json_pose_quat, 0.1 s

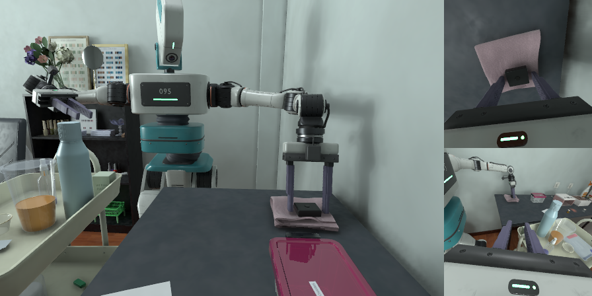R 341 -231 1000, 35 86 -37, 93 -37 0, 35. L 552 473 788, 21 -1 -98, 6 100 0, 76. Camera 1139 282 1072, -97 -5 -22, -5 100 1
{"right": {"position": [0.341, -0.231, 1.000], "rotation": [0.312, -0.686, -0.465, -0.465], "gripper": 0.035}, "left": {"position": [0.552, 0.473, 0.788], "rotation": [0.105, 0.030, 0.994, -0.002], "gripper": 0.076}}

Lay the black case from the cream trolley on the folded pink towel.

{"left": {"position": [0.551, 0.473, 0.811], "rotation": [0.105, 0.029, 0.994, -0.003]}}
